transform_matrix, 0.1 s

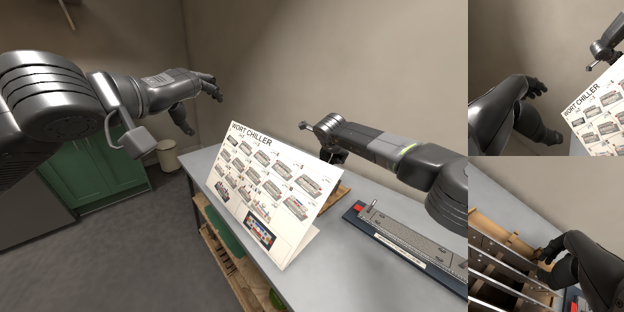R 738 -365 99, 0 0 -100, 56 -83 0, 14, tips 15 32 124, 23 61 126, 6 62 126, -10 40 66, -22 40 59. L 557 72 372, 70 -25 -67, -43 60 -67, 84, tips 15 3 124, 21 -96 126, 4 -96 125, -13 -97 122, -28 -97 106. Base. Head 1 18. Camera 210 1 476, 85 1 -53, 1 -100 0
right matrix: 0.828 0.560 -0.001 0.738 0.560 -0.828 0.003 -0.365 0.001 -0.004 -1.000 0.099; gripper: 0.014; thumb: 0.015 0.032 0.124; index: 0.023 0.061 0.126; middle: 0.006 0.062 0.126; ring: -0.010 0.040 0.066; little: -0.022 0.040 0.059
left matrix: -0.574 -0.433 0.695 0.557 -0.757 0.603 -0.249 0.072 -0.312 -0.670 -0.674 0.372; gripper: 0.084; thumb: 0.015 0.003 0.124; index: 0.021 -0.096 0.126; middle: 0.004 -0.096 0.125; ring: -0.013 -0.097 0.122; little: -0.028 -0.097 0.106
base: 0.000 0.000 0.000
head: 0.011 0.320

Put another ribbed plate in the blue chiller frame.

right matrix: 0.828 0.560 0.000 0.738 0.560 -0.828 0.004 -0.365 0.002 -0.004 -1.000 0.095; little: -0.021 0.039 0.059
left matrix: -0.574 -0.433 0.695 0.557 -0.758 0.602 -0.250 0.072 -0.310 -0.670 -0.674 0.372; ring: -0.013 -0.096 0.122
